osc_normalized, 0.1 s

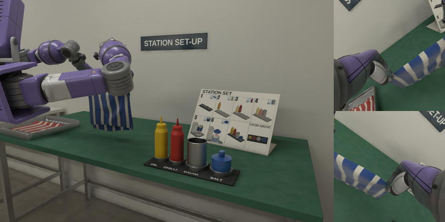R 524 -255 278, 0 -1 -100, 100 -2 0, 0, tips 15 39 123, 17 54 124, 7 45 63, -10 43 56. L 527 -41 277, 1 0 -100, -100 2 -1, 0, tips 16 -39 123, 17 -54 124, 7 -45 63, -11 -43 56. Base. Camera -381 -972 402, 87 46 -19, 47 -88 0

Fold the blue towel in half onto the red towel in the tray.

[-0.038, 0.138, -0.003, 0.000, 0.000, 0.000, 1.00, 0.000, 0.000, 0.000, 0.000, 0.000, 0.000, 0.000, 0.000, 0.000, 0.000, 0.000, 0.000, -0.042, 0.142, 0.002, 0.000, 0.000, 0.000, 1.00, 0.000, 0.000, 0.000, 0.000, 0.000, 0.000, 0.000, 0.000, 0.000, 0.000, 0.000, 0.000, 0.000, 0.000, 0.000]
